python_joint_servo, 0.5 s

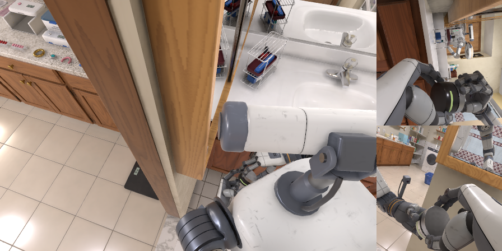R joints -47 63 -8 121 137 -34 -98, 184 -109 56, -4 58 -81, 49 72 49, 52, tips 15 14 124, 24 80 125, 6 82 125, -10 41 64, -21 40 57. L joints -23 -1 -18 62 130 -71 -35, 188 -85 29, -14 -86 49, -93 28 24, 51, tips 13 -11 124, 23 -77 125, 6 -77 125, -10 -43 56, -22 -42 51. Torso joints 616. Camera 30 216 913, 46 -21 -86, -44 -90 -2
right.servo_j([-0.825, 1.095, -0.148, 2.116, 2.385, -0.595, -1.717])
right.gripper.move(0.052)
right.move_thumb(0.015, 0.014, 0.124)
right.move_index(0.024, 0.080, 0.125)
right.move_middle(0.006, 0.082, 0.125)
right.move_ring(-0.010, 0.041, 0.064)
right.move_little(-0.021, 0.040, 0.057)
left.servo_j([-0.397, -0.016, -0.308, 1.081, 2.267, -1.247, -0.616])
left.gripper.move(0.051)
left.move_thumb(0.013, -0.011, 0.124)
left.move_index(0.023, -0.077, 0.125)
left.move_middle(0.006, -0.077, 0.125)
left.move_ring(-0.010, -0.043, 0.056)
left.move_little(-0.022, -0.042, 0.051)
torso.move(0.616)

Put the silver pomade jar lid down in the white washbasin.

right.servo_j([-0.291, 1.011, -0.391, 1.940, 2.116, -1.198, -2.039])
right.gripper.move(0.036)
right.move_thumb(0.019, 0.060, 0.108)
right.move_index(0.021, 0.055, 0.120)
right.move_middle(0.005, 0.057, 0.118)
right.move_ring(-0.010, 0.041, 0.060)
right.move_little(-0.021, 0.040, 0.054)
left.servo_j([-0.394, -0.017, -0.307, 1.074, 2.268, -1.250, -0.618])
left.gripper.move(0.036)
left.move_thumb(0.020, -0.059, 0.108)
left.move_index(0.021, -0.053, 0.119)
left.move_middle(0.005, -0.054, 0.117)
torso.move(0.617)
